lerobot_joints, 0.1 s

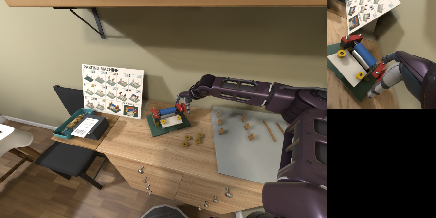R joints 104 56 -108 103 76 -48 33, 552 -189 138, 1 0 -100, 93 38 1, 81, tips 12 -10 103, 20 88 105, 5 90 105, -8 34 56, -18 33 50. Torso joints 701. Base. Camera 133 -16 528, 72 -12 -68, -16 -99 0
{"j1.pos": 103.7, "j2.pos": 55.5, "j3.pos": -108.2, "j4.pos": 103.4, "j5.pos": 75.9, "j6.pos": -48.4, "j7.pos": 32.7, "grip.pos": 100, "thumb_x.pos": 12.5, "thumb_y.pos": -10.4, "thumb_z.pos": 103.3, "index_x.pos": 19.6, "index_y.pos": 88.0, "index_z.pos": 104.7, "middle_x.pos": 5.0, "middle_y.pos": 89.9, "middle_z.pos": 105.3, "ring_x.pos": -8.2, "ring_y.pos": 34.0, "ring_z.pos": 55.5, "little_x.pos": -17.8, "little_y.pos": 33.1, "little_z.pos": 50.0, "t1.pos": 701.1, "forward.pos": 0.0, "left.pos": 0.0, "turn_left.pos": 0.0}

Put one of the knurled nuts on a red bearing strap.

{"j1.pos": 105.1, "j2.pos": 61.3, "j3.pos": -108.7, "j4.pos": 109.5, "j5.pos": 82.7, "j6.pos": -46.9, "j7.pos": 20.0, "grip.pos": 100, "thumb_x.pos": 12.5, "thumb_y.pos": -10.4, "thumb_z.pos": 103.3, "index_x.pos": 19.6, "index_y.pos": 90.0, "index_z.pos": 104.3, "middle_x.pos": 5.0, "middle_y.pos": 90.0, "middle_z.pos": 105.3, "ring_x.pos": -8.3, "ring_y.pos": 34.1, "ring_z.pos": 54.9, "little_x.pos": -17.7, "little_y.pos": 33.1, "little_z.pos": 50.1, "t1.pos": 699.7, "forward.pos": 0.0, "left.pos": 0.0, "turn_left.pos": 0.0}
